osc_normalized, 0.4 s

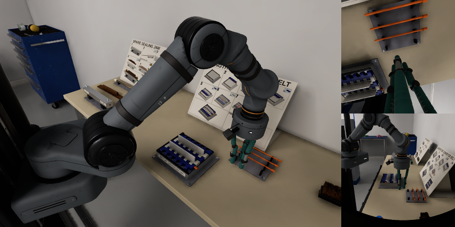R 596 -92 60, -1 0 -100, 80 -60 -1, 24. Base. Camera 188 -461 589, 31 78 -55, 93 -38 -1

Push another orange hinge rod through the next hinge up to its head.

[0.421, -0.054, -0.002, 0.000, 0.000, 0.000, 0.63, 0.000, 0.000, 0.000]
